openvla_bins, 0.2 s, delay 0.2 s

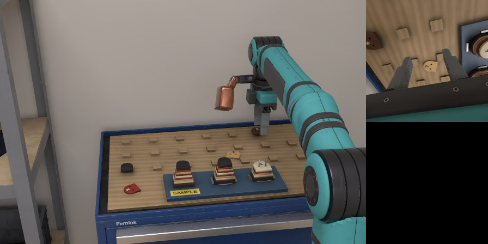R 228 11 1332, 1 90 43, 13 43 -89, 56. Base. Camera 705, -1 -90 -44

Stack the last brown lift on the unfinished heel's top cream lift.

132 122 163 128 128 128 129 128 128 128
